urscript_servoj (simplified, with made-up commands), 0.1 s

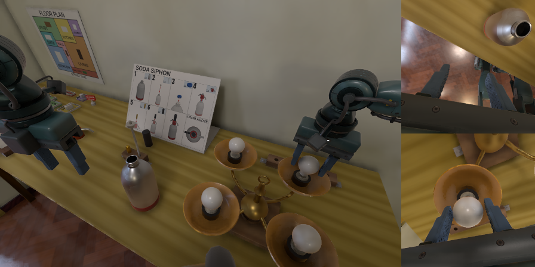R joints 103 54 -102 109 -84 85 -97, 439 -239 178, 2 0 -100, 49 87 1, 54. L joints 122 75 -106 128 -75 97 -133, 331 302 247, 0 0 -100, -9 -100 0, 62. Torso joints 350. Base. Camera 114 8 529, 77 7 -63, 9 -100 0
right: servoj([1.7967, 0.9451, -1.7872, 1.9050, -1.4699, 1.4885, -1.6923])
right: rq_move(130)
left: servoj([2.1299, 1.3175, -1.8455, 2.2344, -1.3030, 1.6988, -2.3173])
left: rq_move(111)
set_torso([0.350])
set_base([0.000, 0.000, 0.0000])

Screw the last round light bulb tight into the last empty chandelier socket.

right: servoj([1.7922, 0.9461, -1.7779, 1.9062, -1.4718, 1.4941, -2.2231])
left: servoj([2.1317, 1.3173, -1.8441, 2.2334, -1.3007, 1.7012, -2.3176])
set_torso([0.349])
